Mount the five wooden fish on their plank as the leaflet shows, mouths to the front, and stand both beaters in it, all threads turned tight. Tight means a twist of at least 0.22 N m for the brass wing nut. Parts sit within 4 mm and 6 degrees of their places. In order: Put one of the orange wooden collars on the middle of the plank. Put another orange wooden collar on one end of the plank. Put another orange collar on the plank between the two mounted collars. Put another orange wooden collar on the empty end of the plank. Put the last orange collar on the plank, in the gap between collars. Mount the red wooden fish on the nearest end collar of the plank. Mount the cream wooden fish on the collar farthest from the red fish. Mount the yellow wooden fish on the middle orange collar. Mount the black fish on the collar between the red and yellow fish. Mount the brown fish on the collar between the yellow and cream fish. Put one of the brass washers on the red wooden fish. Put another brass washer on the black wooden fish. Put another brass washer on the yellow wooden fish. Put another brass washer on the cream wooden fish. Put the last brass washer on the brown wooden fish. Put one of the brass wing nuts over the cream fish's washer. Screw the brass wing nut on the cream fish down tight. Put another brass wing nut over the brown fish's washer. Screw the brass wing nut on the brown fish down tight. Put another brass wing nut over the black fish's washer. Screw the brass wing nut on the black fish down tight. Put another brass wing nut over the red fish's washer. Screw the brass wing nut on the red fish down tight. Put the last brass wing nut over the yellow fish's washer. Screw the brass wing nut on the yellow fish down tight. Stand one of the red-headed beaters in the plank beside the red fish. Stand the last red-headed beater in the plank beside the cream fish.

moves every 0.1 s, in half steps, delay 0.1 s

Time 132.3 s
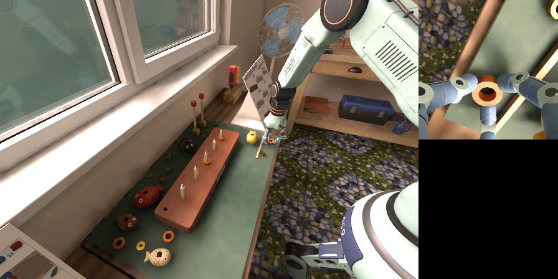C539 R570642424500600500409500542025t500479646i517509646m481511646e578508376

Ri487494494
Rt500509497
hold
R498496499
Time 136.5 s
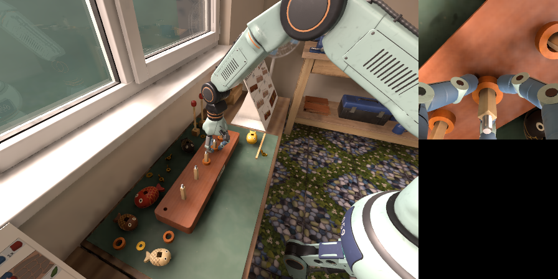C539 R503632400499600502400499509025t500479646i516510646m481511646e548509354

Rt500497500i503502500m497501500
Rt500495500i505503500m496502500
Rt500493500i508505500m495503500
Rt500492501i509505501m496503500
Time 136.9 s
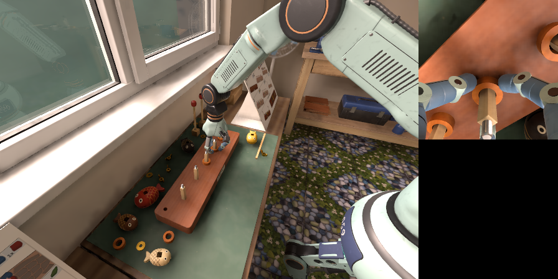C539 R503632400499600503400499509032t500476646i519511645m477512646e548509354

Rt500493501i508505501
Rt500494501i507503501m499501500
Rt500496501i504502501
Rt500504499i496497499m506497498
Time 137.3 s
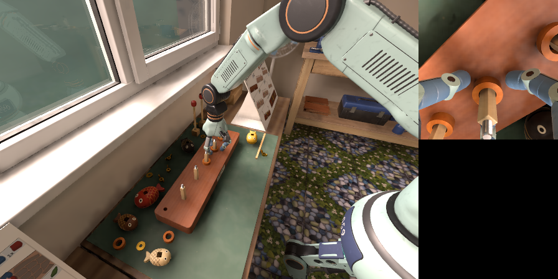C539 R503632400499600502400499509044t500470646i526515646m474514646e548509354

Rt500509498i489494497m511494496
Rt500512497i485492495m514492495
Rt500509497i488493496
Rt500495502i507504503m493504503
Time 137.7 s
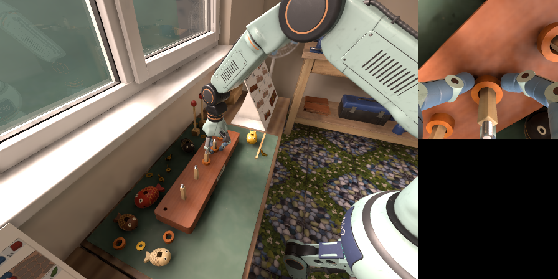C539 R503632400499600502400499509027t500477645i518510644m482510644e548509354

R500498500i508505504
R499476497500498500500t500493503i509505504m492505504
R498450496t500493502i507504502m495503501
R488426482500494500500t500497500i503502500m498501500
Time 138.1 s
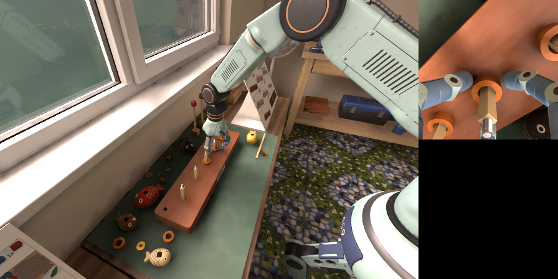C539 R503629399499600503400499508042t500471647i525514647m475515647e549505353

R475412462500490500500t500500499i500500499m500500499
R454424439499488502500
R440450420497490501500
R430472409498490499500
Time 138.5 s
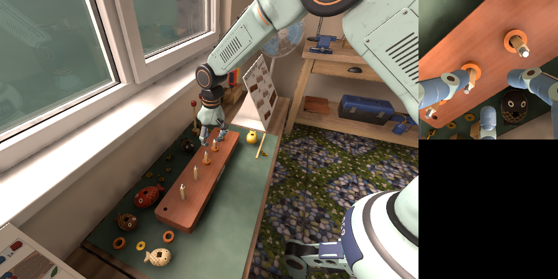C539 R496612389498600502400498501044t500470646i526515647m474515647e550496343

R429488408500488500500
R425500406499488502500
R425506406498488503500
R427512407499490502500
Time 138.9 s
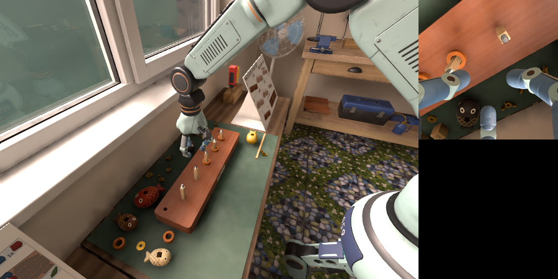C539 R480610368497600502400497493044t500470646i526515647m474515647e543497333

R429516408499490502500
R427522407499488502500
R427524407498488503500
R429528408498488503500
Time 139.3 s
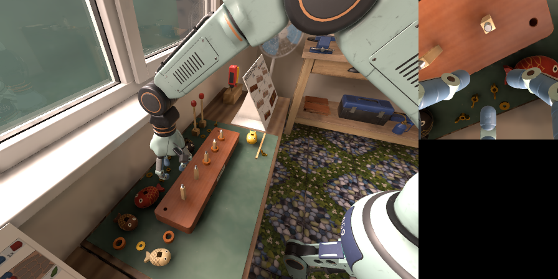C539 R464614348497600501401497484044t500470646i526515647m474515647e534504324

R429530411501490503500
R429532411501490503500
R429534411498488503500
R430540414498488503500
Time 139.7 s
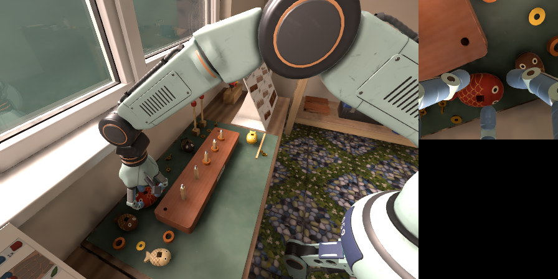C539 R448620328495600501403496476044t500470646i526515647m474515647e525517315

R433546416501488503500
R447550434501490503500
R464548457499494504500
R482532481
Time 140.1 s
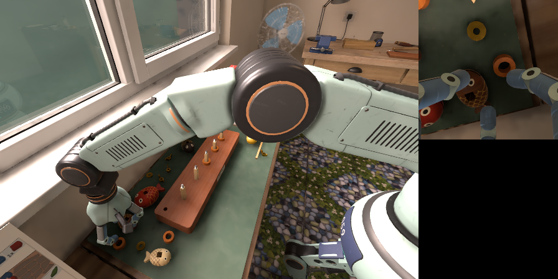C539 R435631312495600500405495469044t500470646i526515647m474515647e518535307

R494510494
hold
hold
R498518499
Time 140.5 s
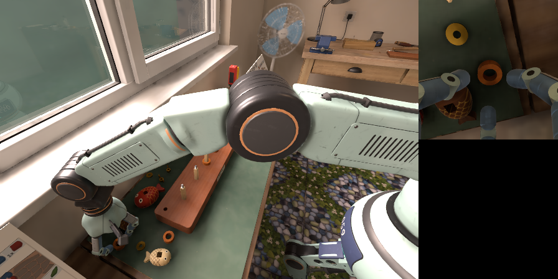C539 R434633310493600500405493468044t500470646i526515647m474515647e518536307

R497536498t500504500i495497500m505497500
R497544498
R498540499t500504500
R500526500t500504500i495497500m505497500
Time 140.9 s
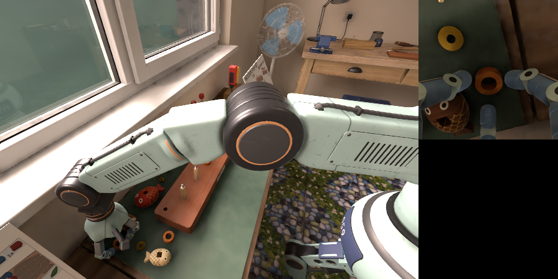C539 R433640309493600500405494468036t500473646i522513647m478513647e517543307

Rt500504500i495497500m505497500
Rt500504501i495497500
Rt500504501i495497500m505497500
Rt500502499i496498498m504498498
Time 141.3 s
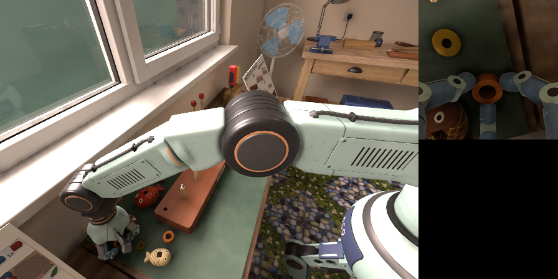C539 R433642309493600500405493468028t500477647i519511647m481511647e517544307

Rt500506497i491495495m510495495
Rt500510495i486492492m514492492
Rm514492492
Rt500510496
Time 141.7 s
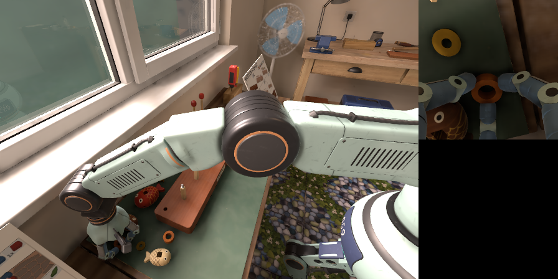C539 R433642309493600500405494468026t500477646i518509646m483510646e517544307

Rm513493493
hold
hold
R503474502
R512444508498500499500
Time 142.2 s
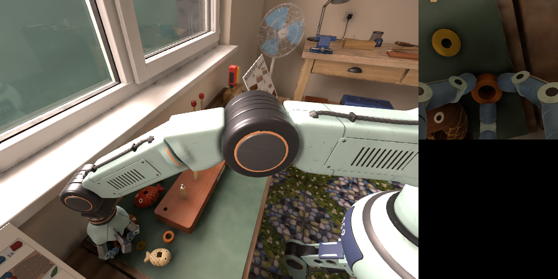C539 R434642309493600500405494468025t500478646i518509646m483510646e517541307

R535420523
R559414541499500497500
R575424554i486494494m513492494
R587436561
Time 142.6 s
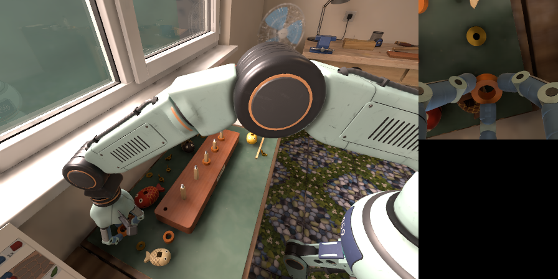C539 R442625316493600499405494468025t500478646i518509646m483510646e524518312

R593448566501498496500
R595456570499500494500
R595464570
R594470569
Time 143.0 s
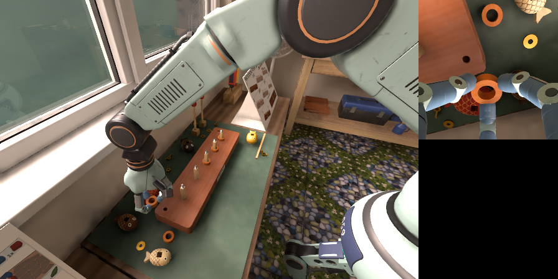C539 R463614330495600499405495468025t500478646i517509646m482509646e537499319

R575486554501498496500
R548500536
R522504517
R507502504
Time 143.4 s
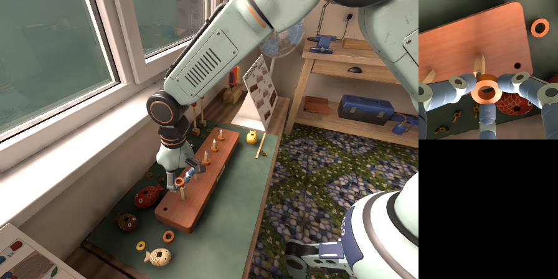C539 R477612341496600499405496468025t500478646i517509646m482509646e543493323

R502500501
hold
hold
R500504500
R501510498
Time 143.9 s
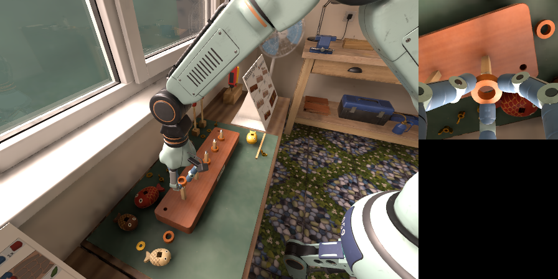C539 R477612341497600499405496468025t500478646i517509646m482509646e542493323

R501516498
R500520500
R500520500
R500518500
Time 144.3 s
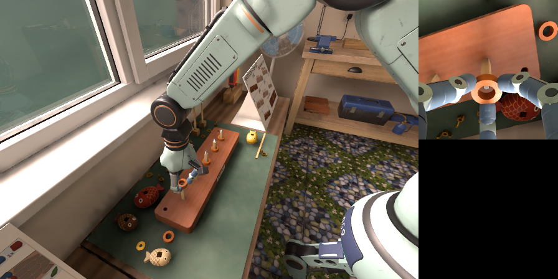C539 R477616341497600499405497468025t500478646i517509646m482509646e541495323

R500512500
R502506501
hold
R500502500
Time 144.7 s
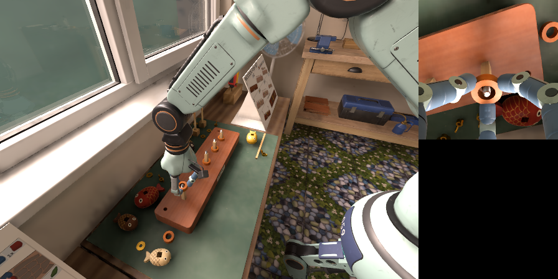C539 R477618341497600499405497468025t500478646i517509646m482509646e540496323

hold
hold
R500516500
R500534500
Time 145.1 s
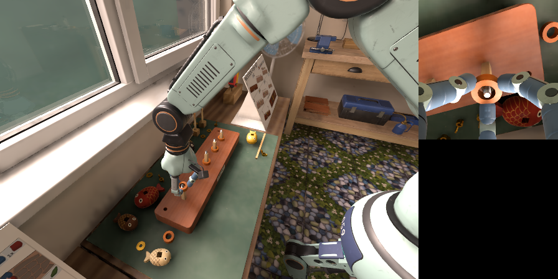C539 R477618341497600499405496468025t500478646i517509646m482509646e539497324

R500542500
R500544500
R500542500
R500538500t500508497i490496496m511495495
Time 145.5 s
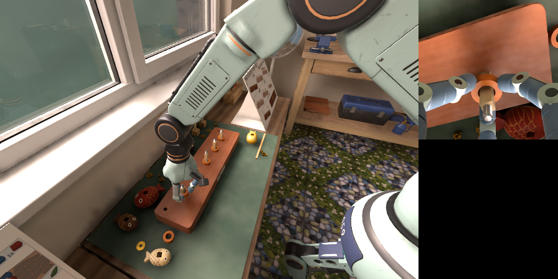C539 R477628341497600499405497468025t500478646i517509646m482509646e536502325

R500522500t500503499i497499499m504498499
Rt500499500i501500500m499500500
Rt500497500i503501500m497501500
Rt500495500i504502500m496502500
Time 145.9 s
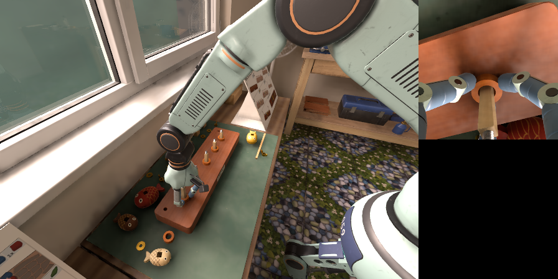C539 R477632341497600499405497468028t500476646i518510647m481510647e535504325

Rt500493500i507505500m493504500
Rt500496500i505504500m495504500
Rt500499500
hold
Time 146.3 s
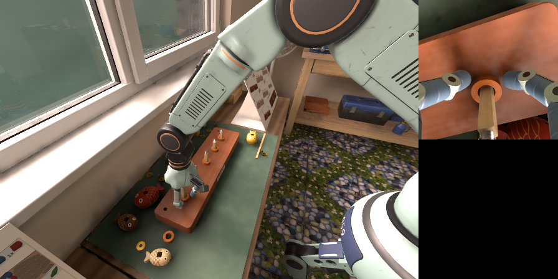C539 R477632341497600499405497468041t500470646i524514647m475514647e534504325

hold
R500472500500496500500
R502442501500492500500
R506416499500484500500
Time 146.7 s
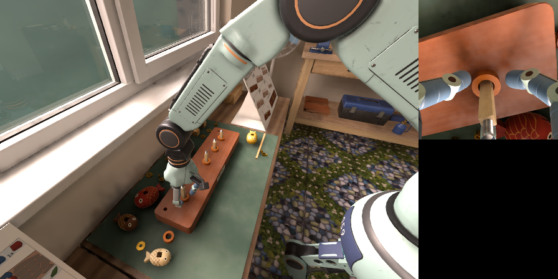C539 R477626341496600499406496465042t500471646i525514647m475514647e537500324

R506404494501476498500
R507426486501478498500
R509466475499482497500
R511520464499480497500
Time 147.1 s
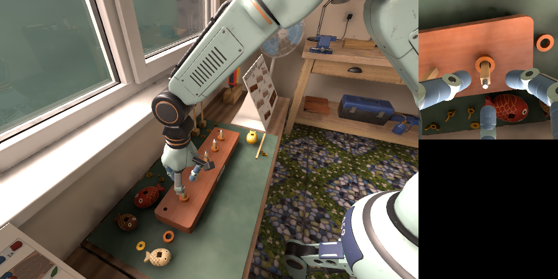C539 R479611338497600499413497451042t500471646i525514647m475515647e544491321

R515560459501478498500
R512558463501482498500
R510536471500488500500
R505518484
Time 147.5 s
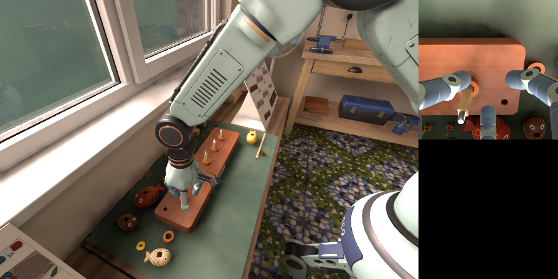C539 R482621330498600499420498439042t500471646i525514647m475515647e540494319

hold
R500500500
hold
Rt500494500i506503500m495503500
Rt500482500i516509500m485509500
Rt500471500i526515500m475515500
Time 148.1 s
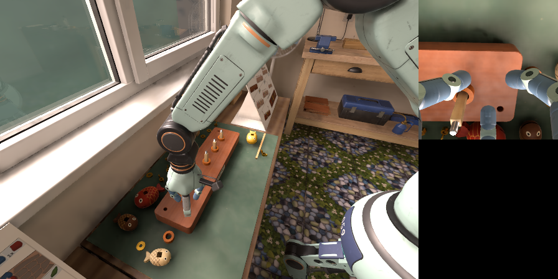C539 R482622329498600499421498439047t500469646i527516647m473516647e540494318

Rt500464500i532518500m468518500
Rt500461500i530517500m470517500
Rt500474500i524514499m476514499
hold
